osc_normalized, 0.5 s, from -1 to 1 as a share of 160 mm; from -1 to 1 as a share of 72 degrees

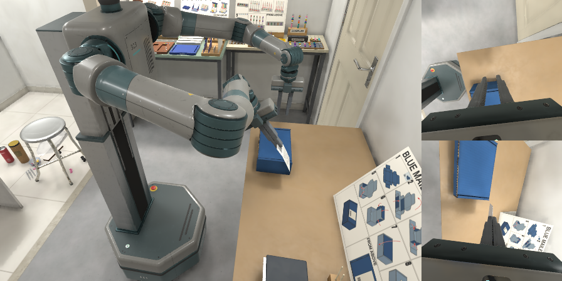R 620 -94 975, 59 -1 -81, 81 0 59, 0. L 650 220 906, 0 0 -100, 100 -1 0, 27. Base. Camera 540 -838 1590, -16 75 -64, 98 18 -4

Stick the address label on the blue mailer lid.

[0.025, 0.694, -0.084, 0.003, 0.007, -0.001, 1.00, 0.000, 0.004, -0.001, 0.000, 0.000, 0.000, 0.57, 0.000, 0.000, 0.000]
